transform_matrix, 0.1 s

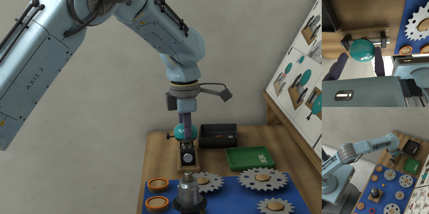R 469 351 86, 0 0 -100, 11 -99 0, 69. Camera 440 -597 440, -3 96 -29, 100 0 -8
matrix: 0.994 0.113 -0.005 0.469 0.113 -0.994 0.003 0.351 -0.004 -0.003 -1.000 0.086; gripper: 0.069

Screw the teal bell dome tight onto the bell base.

gripper: 0.029
